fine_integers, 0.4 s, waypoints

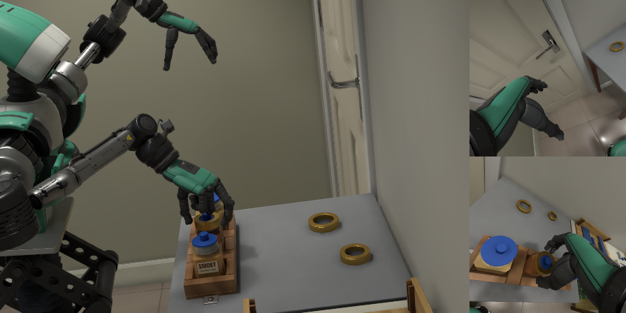R 413 -280 1003, 0 1 -100, 94 -34 0, 61, tips 14 8 124, 24 84 125, 7 84 126, -10 41 62, -22 40 56. L 424 169 1220, 0 0 -100, -100 0 0, 96, tips 15 12 123, 21 -106 124, 4 -106 125, -13 -107 122, -28 -104 102. Base. Camera 451 -1587 1623, 3 93 -36, 99 -8 -14
41276,-27979,100312,-25708,-17975,-43,6116,1421,807,12421,2402,8408,12539,650,8438,12558,-986,4072,6228,-2172,3988,5596,42405,16910,122035,22216,-22206,-5,9600,1507,1201,12308,2108,-10566,12423,400,-10620,12530,-1252,-10691,12154,-2812,-10438,10222,0,0,0

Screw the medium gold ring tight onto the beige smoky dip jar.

42066,-28249,102816,-25220,-18639,-34,5802,1507,973,12487,2397,8354,12539,653,8393,12556,-986,4072,6428,-2198,4055,5715,42407,16898,122032,22216,-22207,-4,9600,1507,1201,12308,2108,-10566,12423,400,-10620,12530,-1252,-10691,12154,-2812,-10438,10222,-1,4,2
